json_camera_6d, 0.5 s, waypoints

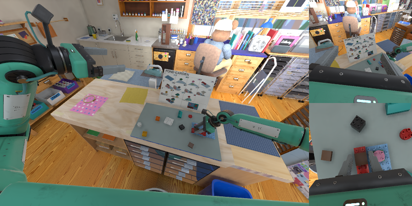R 297 183 733, -47 51 72, 31 -67 68, 41. L -145 -148 355, 69 -30 66, 66 63 -40, 110. Base. Camera 696, 0 -71 -70
{"right": {"position": [0.297, 0.183, 0.733], "rotation": [-0.824, -0.545, -0.157, 0.310, -0.665, 0.679], "gripper": 0.041}, "left": {"position": [-0.145, -0.148, 0.355], "rotation": [0.301, -0.716, -0.630, 0.662, 0.632, -0.403], "gripper": 0.110}, "base": [0.000, 0.000, 0.000]}

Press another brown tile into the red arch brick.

{"right": {"position": [0.296, 0.177, 0.725], "rotation": [-0.823, -0.547, -0.154, 0.315, -0.664, 0.678], "gripper": 0.037}, "left": {"position": [-0.145, -0.148, 0.355], "rotation": [0.301, -0.716, -0.629, 0.662, 0.632, -0.402], "gripper": 0.110}, "base": [0.000, 0.000, 0.000]}
